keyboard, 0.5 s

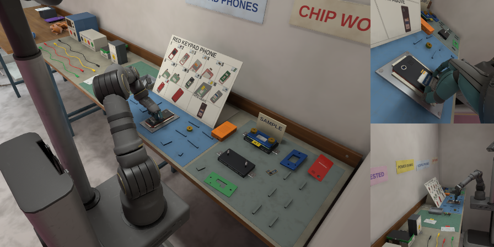R -120 683 870, 8 99 14, 69 4 -72, 18, tips 14 18 90, 14 60 91, 5 37 55. Base. Camera 704, 1 63 78, 100 -1 0

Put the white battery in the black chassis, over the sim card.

> thumb 1 -3 1 index 0 5 1
